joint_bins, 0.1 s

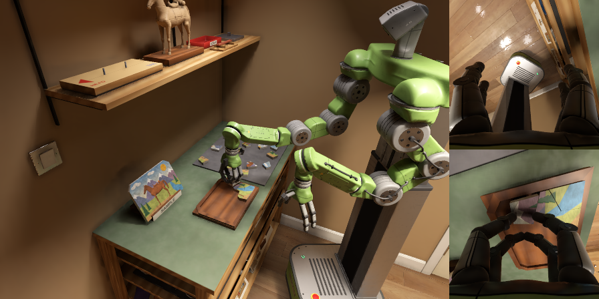R joints -11 17 47 39 138 126 6, 602 -88 867, 3 4 -100, -77 63 0, 24, tips 18 -19 147, 18 21 147, -18 5 141, -18 -6 142. L joints -4 -50 80 87 109 160 -128, 357 181 908, 0 0 -100, 49 -87 0, 126, tips 18 74 147, 18 -74 147, -18 -74 147, -18 74 147. Torso joints 702. Base. Camera 653 965 1680, -2 -85 -52, -100 1 1

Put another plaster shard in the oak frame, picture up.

128 129 126 128 129 126 129 19 128 128 128 128 128 128 128 128 128 128 128 128 128 128 128 128 128 128 128 255 128 128 128 128 128 128 128 128 128 128 128 128 128 128 128 128
